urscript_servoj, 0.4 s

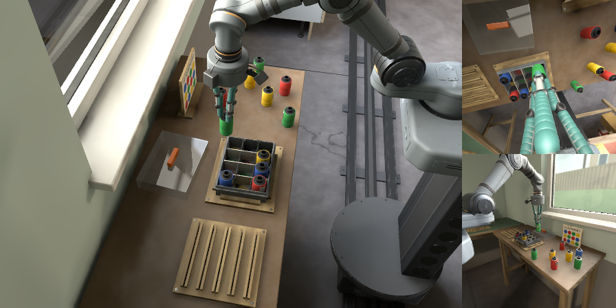R joints -4 -10 36 81 -21 74 -36, 629 114 180, 1 -1 -100, 49 -87 1, 17. Torso joints 740. Base. Camera 473 953 1046, 11 -63 -77, -98 -18 1
servoj([-0.0749, -0.1739, 0.6309, 1.4057, -0.3690, 1.2879, -0.6233])
rq_move(220)
set_torso([0.740])
set_base([0.000, 0.000, 0.0000])

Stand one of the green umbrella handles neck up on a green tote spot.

servoj([-0.1721, -0.2501, 0.5169, 1.6606, -0.3049, 1.1158, -0.3964])
rq_move(236)
